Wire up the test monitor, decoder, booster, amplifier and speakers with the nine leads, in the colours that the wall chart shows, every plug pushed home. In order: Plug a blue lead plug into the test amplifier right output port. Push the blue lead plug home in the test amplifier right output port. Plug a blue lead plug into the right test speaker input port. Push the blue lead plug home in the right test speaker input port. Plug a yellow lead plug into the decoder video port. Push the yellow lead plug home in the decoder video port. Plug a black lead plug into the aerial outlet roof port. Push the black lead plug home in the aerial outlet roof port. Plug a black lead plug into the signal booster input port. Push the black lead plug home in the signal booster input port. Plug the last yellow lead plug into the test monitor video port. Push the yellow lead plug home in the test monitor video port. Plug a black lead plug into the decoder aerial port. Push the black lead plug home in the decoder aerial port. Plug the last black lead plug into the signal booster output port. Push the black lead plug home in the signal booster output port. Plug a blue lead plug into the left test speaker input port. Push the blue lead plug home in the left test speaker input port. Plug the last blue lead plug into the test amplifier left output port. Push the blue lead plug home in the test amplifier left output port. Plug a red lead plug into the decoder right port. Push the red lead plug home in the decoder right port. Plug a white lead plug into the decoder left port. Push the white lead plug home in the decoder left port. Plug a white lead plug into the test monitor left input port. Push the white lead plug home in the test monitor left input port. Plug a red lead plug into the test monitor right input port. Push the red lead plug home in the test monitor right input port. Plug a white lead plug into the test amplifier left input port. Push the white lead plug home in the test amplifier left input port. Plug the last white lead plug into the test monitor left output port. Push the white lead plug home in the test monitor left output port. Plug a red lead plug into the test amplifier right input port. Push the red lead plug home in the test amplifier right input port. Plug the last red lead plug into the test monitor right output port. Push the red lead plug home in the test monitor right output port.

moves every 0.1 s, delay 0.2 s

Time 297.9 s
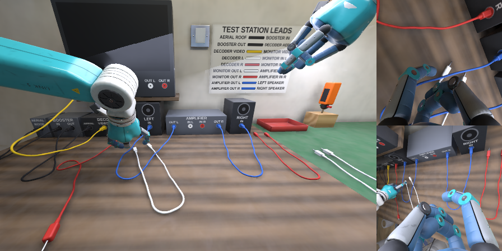C520 R562493330455575549551566445000t500517596i515500623m500484569r485500623e639454255 L458549338470582549463443573000t500482596i515500623m500516568r449500623e408486291 E500520

L512501499506492501500
L504499499
hold
hold
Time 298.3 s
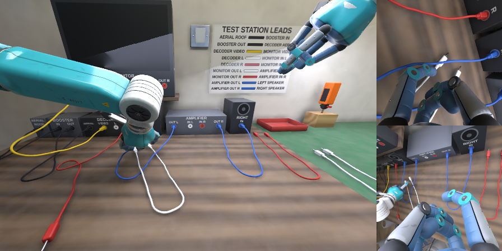C520 R562493330455575549551566445000t500518596i515500623m500484568r485500623e639454255 L463550337463576552456436562000t500483596i515500623m500516568r449500623e416490293 E500520

Lr510500500
Lr515500501
Lr511500503
Lr510500502
Lr512500501
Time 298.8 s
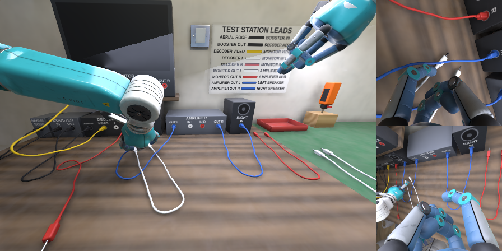C520 R562493330455575549551566445000t500517596i515500623m500484568r485500623e639454255 L463550337463577552456436562000t500483596i515500623m500516568r459500624e416490293 E500520

Lr514500500
Lr514500499
Lr514500498
Lr511500498
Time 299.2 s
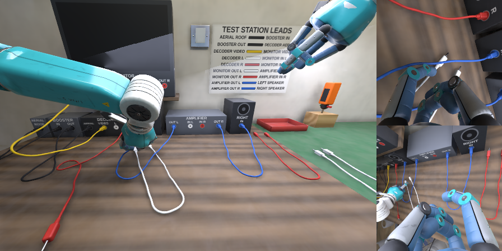C520 R562493330455575549551566445000t500517596i515500623m500484568r485500623e639454255 L463550337463577552456436562000t500483596i515500623m500516568r472500625e416490293 E500520

hold
hold
L495510502500504500500
L491520506500507500500
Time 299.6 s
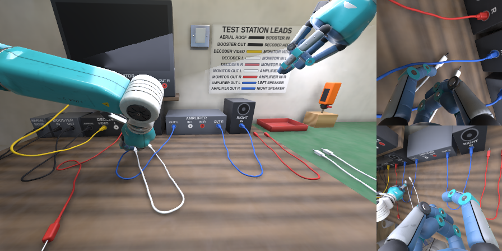C520 R562493330455575549551566445000t500518596i515500623m500484568r485500623e639454255 L463550337463577552456436562000t500483596i515500623m500516568r484500623e416490293 E500520

L489517510500506500500
L491507512
L493501510500502500500
L495500507
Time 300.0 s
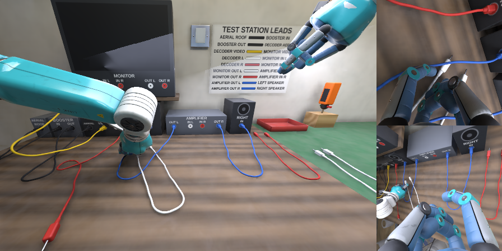C520 R562493330455575549551566445000t500517596i515500623m500484569r485500623e639454255 L460557341466577555460436566000t500482596i515500623m500516568r485500623e413492292 E500520

hold
hold
hold
Li486500495r515500494
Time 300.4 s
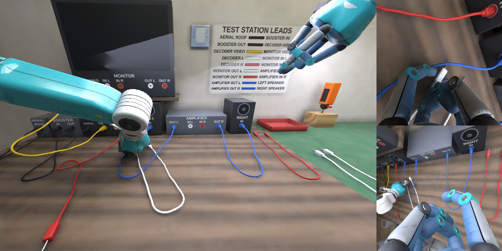C520 R562493330455575549551566445000t500518596i515500623m500484568r485500623e639454255 L458557344467577555461436566000t500483596i515500623m500516568r485500623e412492291 E500520

L500498500i484500493r517500492
Li484500492r516500491
Li482500489r517500489
hold
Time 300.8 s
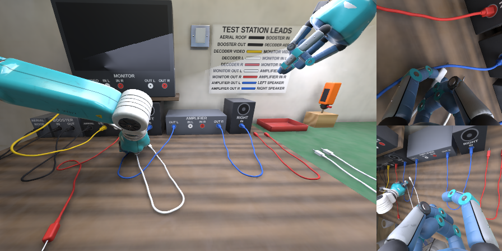C520 R562493330455575549551566445000t500517596i515500623m500484568r485500623e639454255 L458557344467577555461436566000t500482596i511500622m500516568r490500622e412492291 E500520

Li483500489r517500489
L500499499
hold
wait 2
L508497488e505498502
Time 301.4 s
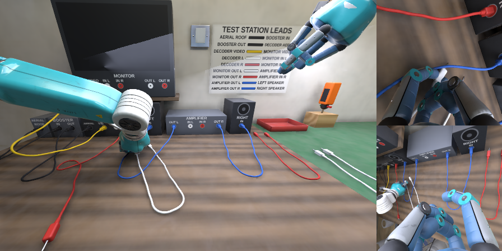C520 R562493330455575549551566445000t500518596i515500623m500484568r485500623e639454255 L458557344467577555461436566000t500483596i510500622m500516568r490500622e412492291 E500520

L516495476
L522487468
L523477466501500500500
L521466470501502500500e511483506
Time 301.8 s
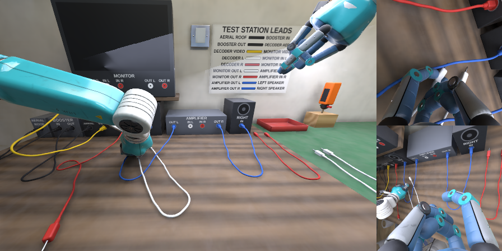C520 R562493330455575549551566445000t500517596i515500623m500484568r485500623e639454255 L464555336467577555461436566000t500482596i510500622m500516568r490500622e414491292 E500520

L517458476501504501500e509469507
L514453480502505502500e508463506
L513451483502505501500e510457504
Re500498499 L511450488502505501500e510448502
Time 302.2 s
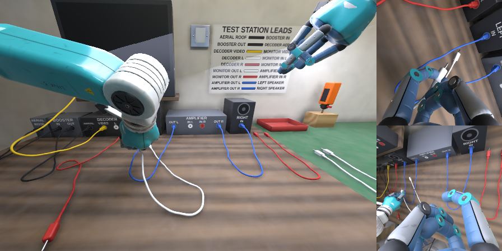C520 R562494330455575549551566445000t500518596i515500623m500484568r485500623e639454255 L472539325470575559466434567000t500483596i510500622m500516568r490500622e418481295 E500520

L509449494502505501500e506448498
L507449498502505501500e501459495
L506447501502505501500e498465493
L506447501502506501500e497469492
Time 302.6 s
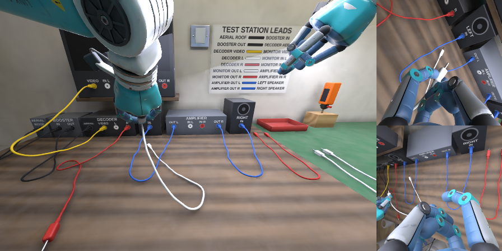C520 R562493330455575548551566445000t500518596i515500623m500484568r485500623e639453255 L476517322473573564471431567000t500483596i510500622m500516568r490500622e421460294 E500520

L506447502502505501500e496470491
L505448502502505501500e498464487
L505448502502505501500e498461484
L506447501502505501500e498466484
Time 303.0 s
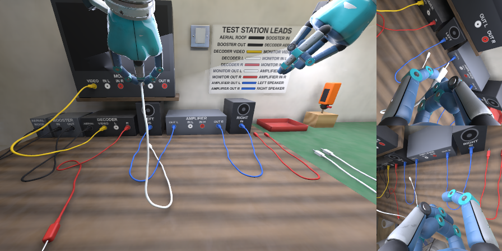C520 R562493330455575549551566445000t500517596i515500623m500484568r485500623e639453255 L479495323478570567478429567000t500482596i510500622m500517568r490500622e420446290 E500520

L506447501502505501500
L505448502502506501500
L505448502502506501500
L505447501503505500500
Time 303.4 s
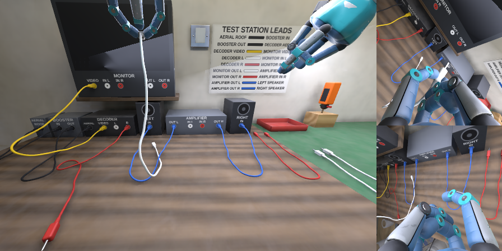C520 R562493330455575549551566445000t500518596i515500623m500484568r485500623e639453255 L481473324483568571484427566000t500483596i510500622m500516568r490500622e419433284 E500520

L506447501503505500500
L506448502502505501500
L506448502502505501500
L506448501503505500500
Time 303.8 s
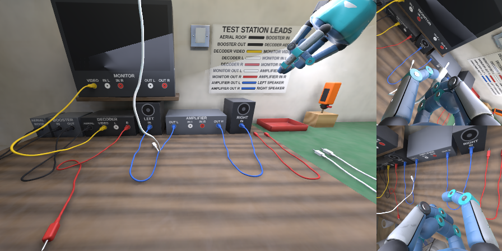C520 R562493330455575549551566445000t500517596i515500623m500484568r485500623e639453255 L484451325488566574490425565000t500482596i510500622m500516568r490500622e419425279 E500520

L505447501503506500500
L505447501503506500500
L506449501502505500500
L505454501
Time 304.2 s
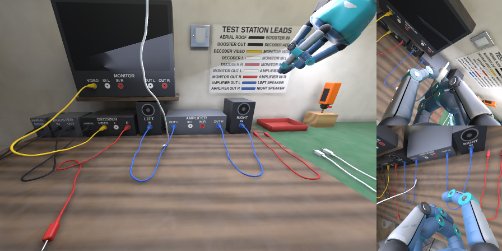C520 R562493330455575549551566445000t500518596i515500623m500484568r485500623e639453255 L486428326494563577495422563000t500483596i510500622m500516568r490500622e423419274 E500520

L505460501501501500500
L503468501
L502474500
L502477500
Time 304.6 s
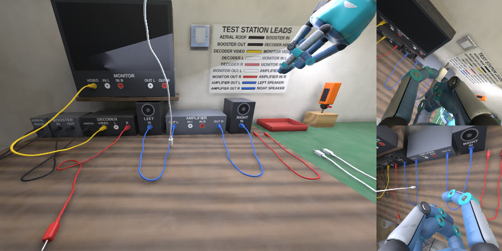C520 R562493330455575549551566445000t500518596i515500623m500484568r485500623e639453255 L488411327497563578497422562000t500483596i510500622m500516568r490500622e430413270 E500520

L503479500
L502486499
hold
hold
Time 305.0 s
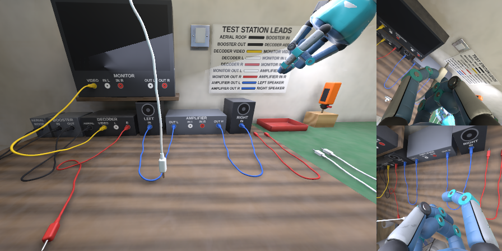C520 R562493330455575549551566445000t500517596i515500623m500484568r485500623e639453255 L489403327497562578497422562000t500482596i510500622m500517568r490500622e435411267 E500520

hold
hold
hold
hold
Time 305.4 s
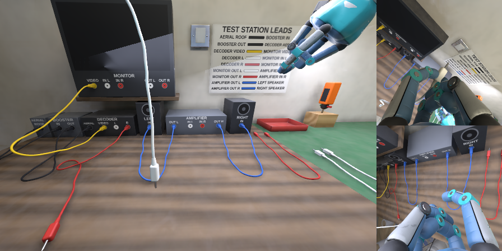C520 R562493330455575549551566445000t500518596i515500623m500484568r485500623e639453255 L489403327497562578497422562000t500483596i510500622m500516568r490500622e435411267 E500520

hold
hold
hold
hold
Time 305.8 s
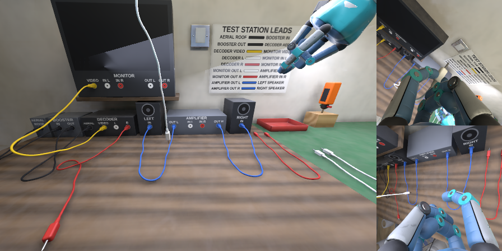C520 R562493330455575549551566445000t500517596i515500623m500484568r485500623e639453255 L489403327497562578497422562000t500482596i510500622m500516568r490500622e435411267 E500520

hold
hold
hold
hold
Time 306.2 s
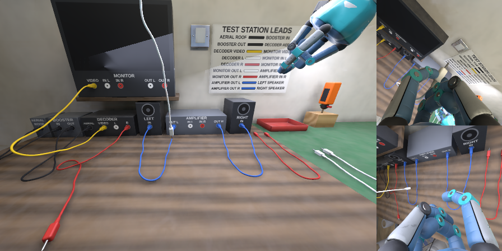C520 R562493330455575549551566445000t500518596i515500623m500484568r485500623e639453255 L489403327497562578497422562000t500483596i510500622m500516568r490500622e435411267 E500520

hold
hold
hold
hold
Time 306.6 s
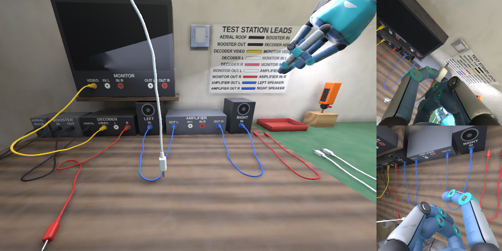C520 R562493330455575549551566445000t500518596i515500623m500484568r485500623e639453255 L489403327497562578497422562000t500483596i510500622m500516568r490500622e435411267 E500520

hold
hold
hold
hold
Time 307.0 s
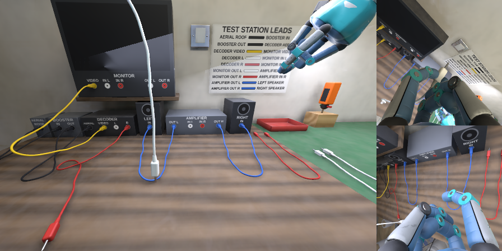C520 R562493330455575549551566445000t500517596i515500623m500484568r485500623e639453255 L489403327497562578497422562000t500482596i510500622m500517568r490500622e435411267 E500520

hold
hold
hold
hold
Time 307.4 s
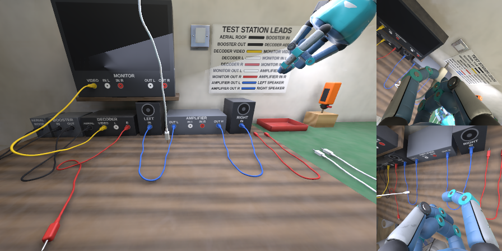C520 R562493330455575549551566445000t500518596i515500623m500484568r485500623e639453255 L489403327497562578497422562000t500483596i510500622m500516568r490500622e435411267 E500520

hold
hold
hold
hold
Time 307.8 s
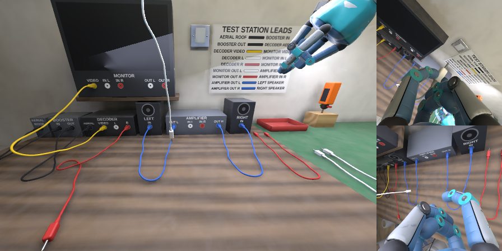C520 R562493330455575549551566445000t500517596i515500623m500484568r485500623e639453255 L489403327497562578497422562000t500482596i510500622m500516568r490500622e435411267 E500520

hold
hold
hold
hold
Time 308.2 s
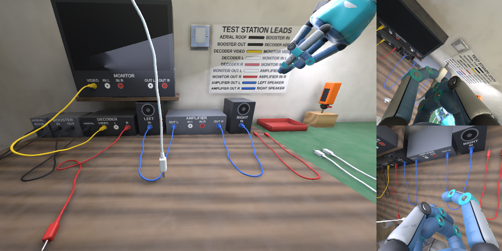C520 R562493330455575549551566445000t500518596i515500623m500484568r485500623e639453255 L489403327497562578497422562000t500483596i510500622m500516568r490500622e435411267 E500520

hold
hold
hold
hold
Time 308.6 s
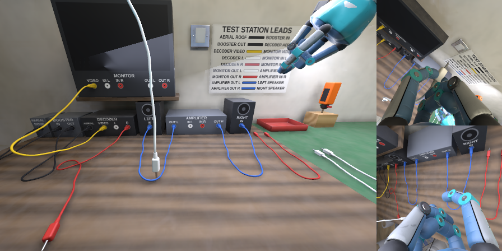C520 R562493330455575549551566445000t500518596i515500623m500483568r485500623e639453255 L489403327497562578497422562000t500483596i510500622m500516568r490500622e435411267 E500520

hold
hold
hold
hold
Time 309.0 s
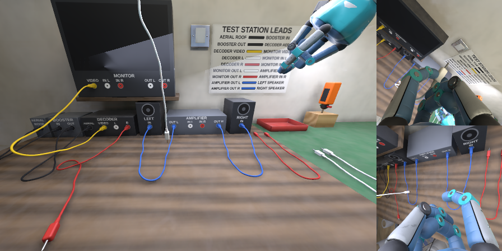C520 R562493330455575549551566445000t500517596i515500623m500484568r485500623e639453255 L489403327497562578497422562000t500482596i510500622m500517568r490500622e435411267 E500520

hold
hold
hold
hold
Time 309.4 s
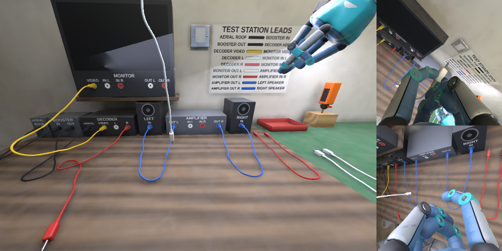C520 R562493330455575549551566445000t500518596i515500623m500484568r485500623e639453255 L489403327497562578497422562000t500483596i510500622m500516568r490500622e435411267 E500520

hold
hold
hold
hold
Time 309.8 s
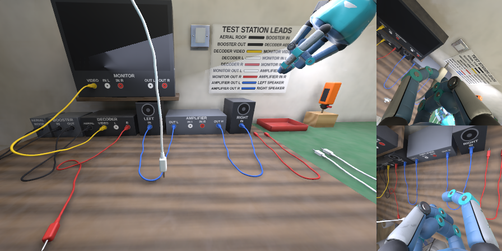C520 R562493330455575549551566445000t500517596i515500623m500484568r485500623e639453255 L489403327497562578497422562000t500482596i510500622m500516568r490500622e435411267 E500520

hold
hold
L508504498
L515510498
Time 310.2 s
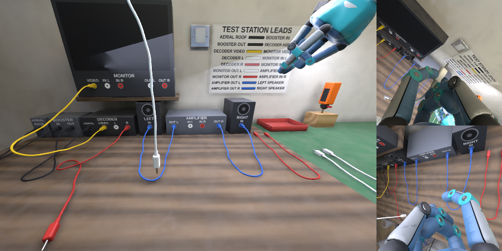C520 R562493330455575549551566445000t500518596i515500623m500484568r485500623e639453255 L489403327497562578497422562000t500483596i510500622m500516568r490500622e435411267 E500520

L519513497
L519513497
L516514497
L513517496
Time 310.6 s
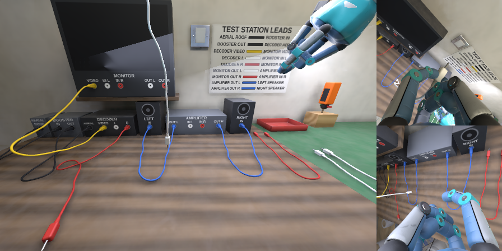C520 R562493330455575549551566445000t500518596i515500623m500483568r485500623e639453255 L496409326496562578497422562000t500483596i510500622m500516568r490500622e438412269 E500520

L502526496e489505506
L489535496499500500500
L475538496498500500500
L466538497498500500500
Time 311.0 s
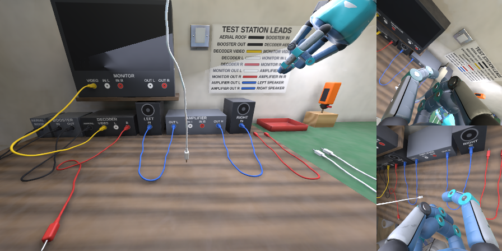C520 R562493330455575549551566445000t500517596i515500623m500484568r485500623e639453255 L498420325496562578497422562000t500482596i510500621m500517568r490500622e434415271 E500520

L462537497497500500500
L462537497497500500500
L462537497
L462537498498500500500
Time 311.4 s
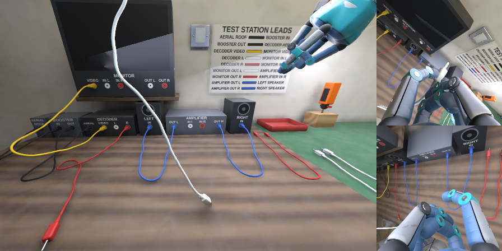C520 R562493330455575549551566445000t500518596i515500623m500484568r485500623e639453255 L482437324496565576497424565000t500483596i510500621m500516568r490500622e416422275 E500520

L462537498497500500500
L463538498497500500500
L466540500497500500500
L471543503e471521493
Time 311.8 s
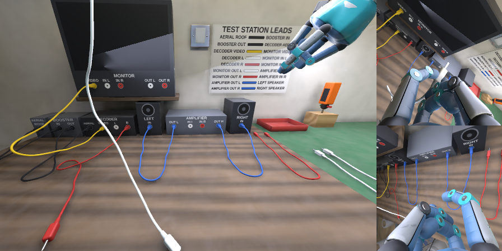C520 R562493330455575549551566445000t500517596i515500623m500484568r485500623e639453255 L466454323496567574497426567000t500482596i510500621m500516568r490500622e398431273 E500520

L477546506498499500500e478521496
L482548509497499500500e483523500
L485549511497500500500e486524502
L485549511498500500500
